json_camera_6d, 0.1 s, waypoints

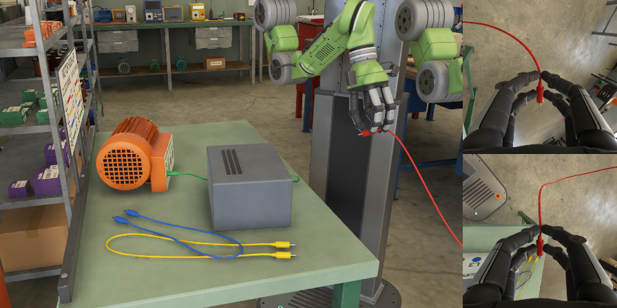R 330 -62 987, 18 98 4, 35 -2 -94, 0, tips 18 -6 147, 18 10 147, -18 12 146, -18 -12 146. L 556 4 658, 10 99 -14, 43 -17 -89, 0, tips 18 8 147, 18 -8 147, -18 -11 147, -18 13 147. Base. Camera 558, -1 -93 -37
{"right": {"position": [0.330, -0.062, 0.987], "rotation": [0.921, -0.181, 0.346, 0.348, -0.023, -0.937], "gripper": 0.000, "thumb": [0.018, -0.006, 0.147], "index": [0.018, 0.010, 0.147], "middle": [-0.018, 0.012, 0.146], "ring": [-0.018, -0.012, 0.146]}, "left": {"position": [0.556, 0.004, 0.658], "rotation": [0.898, -0.028, 0.439, 0.429, -0.168, -0.887], "gripper": 0.000, "thumb": [0.018, 0.008, 0.147], "index": [0.018, -0.008, 0.147], "middle": [-0.018, -0.011, 0.147], "ring": [-0.018, 0.013, 0.147]}, "base": [0.000, 0.000, 0.000]}

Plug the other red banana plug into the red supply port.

{"right": {"position": [0.330, -0.062, 0.987], "rotation": [0.918, -0.177, 0.355, 0.357, -0.025, -0.934], "gripper": 0.000, "thumb": [0.018, 0.005, 0.143], "index": [0.018, -0.006, 0.141], "middle": [-0.018, 0.000, 0.141], "ring": [-0.018, -0.001, 0.142]}, "left": {"position": [0.555, 0.004, 0.658], "rotation": [0.894, -0.026, 0.447, 0.438, -0.161, -0.885], "gripper": 0.000, "thumb": [0.019, -0.003, 0.142], "index": [0.018, 0.008, 0.140], "middle": [-0.018, 0.002, 0.141], "ring": [-0.018, -0.001, 0.141]}, "base": [0.000, 0.000, 0.000]}
